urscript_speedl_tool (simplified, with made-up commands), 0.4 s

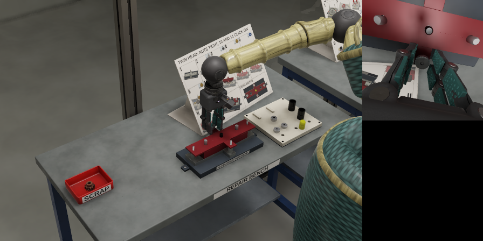R 110 1119 1453, 0 100 1, -86 1 -51, 31. Base. Camera 1211, 0 60 80, 100 0 0

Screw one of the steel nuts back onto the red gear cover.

speedl(in_tool([0.000, 0.001, 0.000, 0.00, 0.00, -1.91]), a=5)
rq_move(184)
set_base([0.000, 0.000, 0.000])
